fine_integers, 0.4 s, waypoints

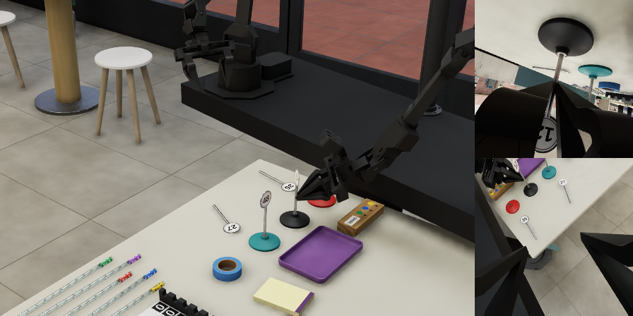R 339 -269 977, 18 54 -82, 93 -37 -4, 66. L 367 61 819, 64 -58 -50, 67 74 -1, 5. Camera 1438 1000 1675, -60 -64 -47, -73 68 1
33895,-26868,97683,-22318,-14999,-6729,6600,36724,6085,81873,7566,19833,-4476,477

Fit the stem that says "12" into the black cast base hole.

33886,-26860,97692,-22321,-15019,-6731,6600,36778,6043,81622,7545,19718,-4510,0
